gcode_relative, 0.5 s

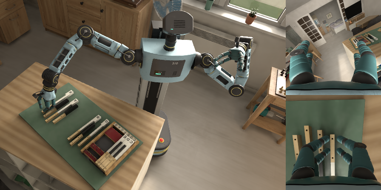R 268 -712 41, 25 -25 -93, -70 -71 0, 16, tips 19 -17 131, 19 16 131, -19 16 131, -19 -16 131. L 279 257 440, 74 -67 -8, -63 -65 -42, 112, tips 19 66 131, 19 -66 131, -19 -66 131, -19 66 131. Base. Camera 1109 -341 1184, -63 14 -76, 8 99 12

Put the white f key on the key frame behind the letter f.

T1 G91 G1 X0.4 Y0.1 Z-3.9 A0.0 B0.0 C0.0 S16.7
